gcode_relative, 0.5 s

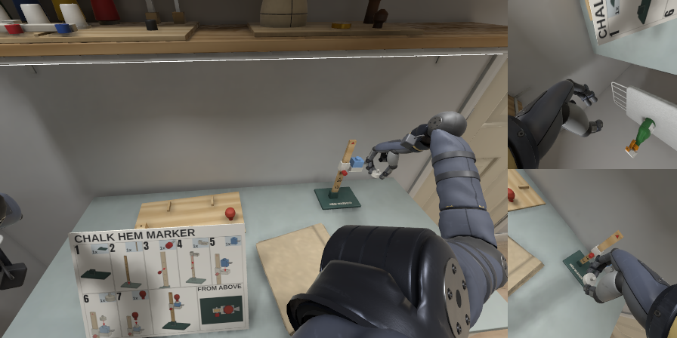R 160 -735 1005, -6 8 -99, 93 -36 -8, 20, tips 15 30 124, 24 65 125, 6 65 124, -10 43 56, -22 41 51. L 640 110 1128, 58 72 -37, -58 69 43, 38, tips 15 -20 125, 24 -73 125, 6 -73 125, -10 -40 66, -22 -39 59. Base. Head -49 39. Camera 107 -65 1456, 51 -58 -63, -75 -66 0

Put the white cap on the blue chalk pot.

T1 G91 G1 X47.3 Y-70.2 Z14.5 A-1.6 B-4.0 C-7.4 S5.0
T2 G91 G1 X0.0 Y0.0 Z0.0 A0.0 B0.0 C0.0 S38.6
